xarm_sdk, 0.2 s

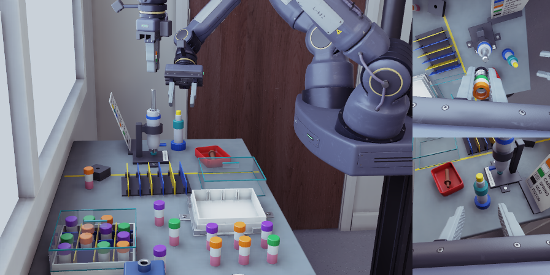R 492 -174 116, 13 75 -64, 99 -17 0, 51. L 577 -15 253, -1 0 -100, -34 -94 0, 18. Base. Camera 608 1309 528, -12 -94 -33, -99 12 3
right.set_servo_cartesian([492.5, -174.1, 115.6, -179.7, -49.9, 79.9])
right.set_gripper_position(390)
left.set_servo_cartesian([577.0, -15.0, 253.0, 179.7, 0.3, -20.0])
left.set_gripper_position(140)
base.move(0.0, 0.0, 0.0)

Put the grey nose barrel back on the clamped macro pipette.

right.set_servo_cartesian([495.5, -160.2, 98.0, -179.7, -49.9, 79.9])
right.set_gripper_position(328)
left.set_servo_cartesian([576.6, -18.4, 239.6, 179.8, 0.3, -20.0])
left.set_gripper_position(0)
base.move(0.1, 0.0, 0.0)
